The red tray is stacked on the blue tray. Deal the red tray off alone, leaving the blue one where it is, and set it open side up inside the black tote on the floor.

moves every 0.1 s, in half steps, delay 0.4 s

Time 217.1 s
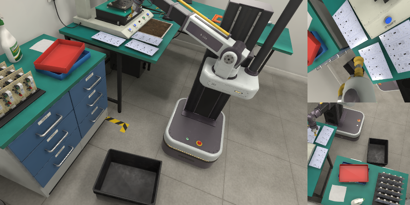C545 R475622581462592498561527575040e513584568

hold
R491498491
R476496477502502501500
R456494458505506504500
R440494441507508508500
R424492427510512512500
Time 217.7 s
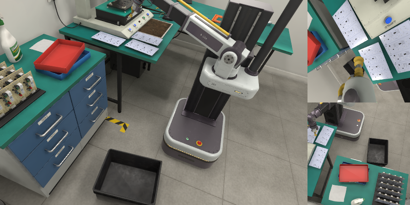C545 R475622581462592498561527575040e513584568

R415492418510514516500
R413492415508514520500
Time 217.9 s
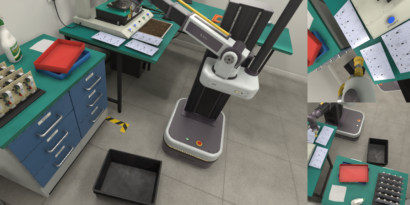C545 R472622578461592499561526574040e511584566

R413494415507514521500
R413494415505514522500
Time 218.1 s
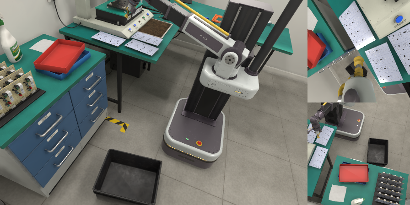C545 R465621572459591503563526573040e507583561

R413496415501514525500
R413500415497514525500
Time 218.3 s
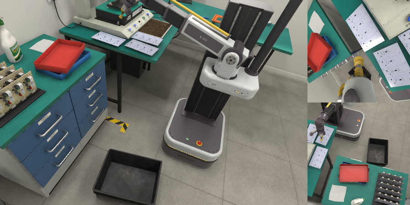C545 R457621564454588508565527571040e502584552

R412504417492514521500
R412506417488512516500
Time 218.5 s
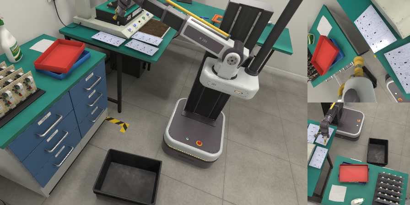C545 R448620556449585513566530568040e497585543

R411506414485510513500
R413510415480510504500
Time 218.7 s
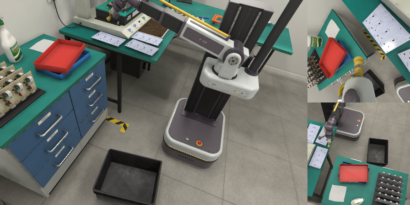C545 R439620548442580515567536565040e492586535

R413516415479510492500
R414522417478510480500
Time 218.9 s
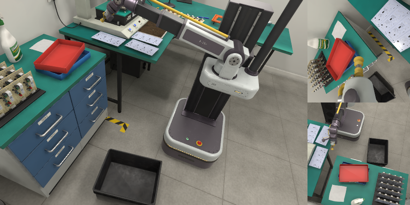C545 R431620540438577516567542561040e486588527

R418526422481510471500
R423530426482510464500
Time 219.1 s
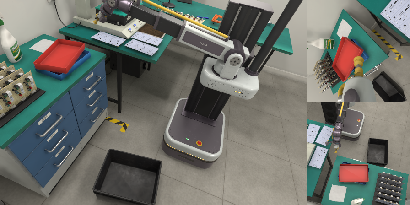C545 R422621531435575514568548556040e479589521

R428534429484510461500
R433540436488508461500
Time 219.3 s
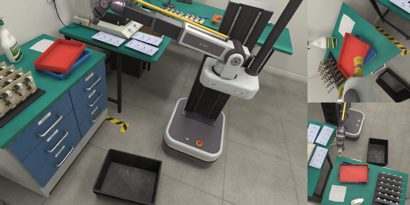C545 R413623523439578511571549550040e470589515

R437546438491508460500
R440560441493508459500
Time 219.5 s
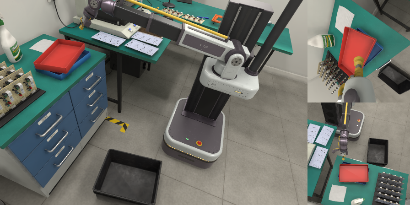C545 R406625516448585507578544545040e458589510

R442574445493506459500
R451584454496504462500
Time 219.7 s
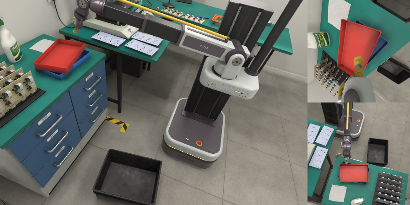C545 R399629509459591504585536540040e446589506

R461588465498502468500
R475580474498500477500
